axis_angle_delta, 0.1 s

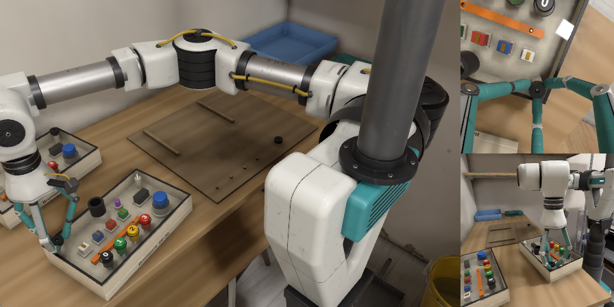R 470 265 69, 0 0 -100, -3 100 0, 21, tips 0 -17 199, 16 9 200, -14 8 200. Base. Camera -127 376 711, 54 -55 -64, -71 -70 0

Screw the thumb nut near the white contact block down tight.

position: 0.0 0.0 0.0; rotation: -0.01 -0.01 1.00 31.6; gripper: 2.5; thumb: 0.0 -0.3 0.0; index: 0.1 0.1 0.0; middle: -0.1 0.0 0.0
base: 0.0 0.0 0.0
